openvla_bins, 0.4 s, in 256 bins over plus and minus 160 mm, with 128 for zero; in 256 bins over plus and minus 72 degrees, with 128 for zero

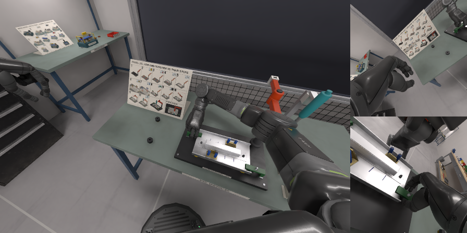R 106 88 679, -6 68 73, -37 66 -65, 28, tips 15 24 124, 24 68 125, 7 68 125, -10 41 60, -21 40 54. L -425 -67 396, 0 68 73, -44 66 -61, 12, tips 15 -33 125, 24 -60 126, 6 -61 125, -10 -40 66, -22 -39 60. Base. Head -9 47. Camera 616, 0 -68 -73

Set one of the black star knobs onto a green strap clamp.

128 124 124 128 128 128 85 128 127 128 128 130 128 128 130 128 128 129 131 128 128 129 128 128 128 128 128 128 33 128 128 128 128 128 128 128 128 128 128 128 128 128 128 128 128 128 128 128 128
